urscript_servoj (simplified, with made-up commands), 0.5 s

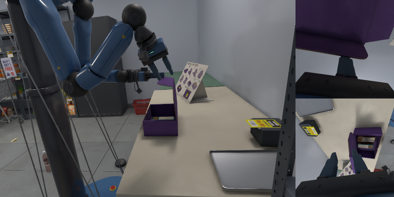R joints 10 8 127 26 -113 -81, 497 -195 1125, 38 35 -86, -92 14 -36, 40. L joints -26 -22 112 -85 -19 85, 496 90 1075, 99 -13 -3, 13 99 0, 0. Torso joints 806. Base. Camera 469 -841 1222, -7 96 -28, 99 4 -9
right: servoj([0.1693, 0.1407, 2.2238, 0.4563, -1.9684, -1.4059])
right: rq_move(145)
left: servoj([-0.4579, -0.3819, 1.9517, -1.4791, -0.3262, 1.4825])
left: rq_move(255)
set_torso([0.806])
set_base([0.000, 0.000, 0.0000])

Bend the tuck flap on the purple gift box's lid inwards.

left: servoj([-0.4579, -0.3832, 1.8954, -1.6405, -0.3289, 1.6537])
set_base([0.000, 0.000, 0.0002])
